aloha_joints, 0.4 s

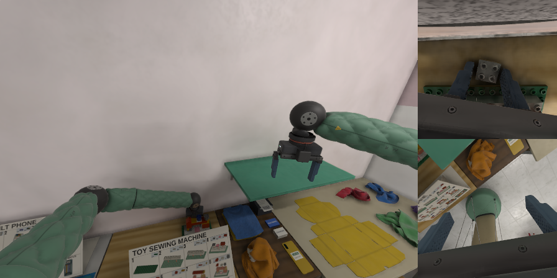R joints 94 53 -74 124 -77 105 -106, 610 -200 581, 0 0 -100, 0 -100 0, 110. L joints 69 38 -102 85 63 -59 66, 831 227 15, 17 3 -98, 16 -99 0, 41. Torso joints 854. Base. Camera 158 15 873, 92 16 -36, 17 -99 0
[1.201, 0.669, -1.781, 1.481, 1.105, -1.035, 1.159, 0.38, 1.643, 0.916, -1.285, 2.167, -1.345, 1.826, -1.857, 1.00, 0.854, 0.000, 0.000, 0.000]

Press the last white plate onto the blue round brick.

[1.201, 0.668, -1.781, 1.480, 1.107, -1.036, 1.158, 0.16, 1.643, 0.916, -1.285, 2.166, -1.345, 1.826, -1.857, 1.00, 0.854, 0.000, 0.000, 0.000]
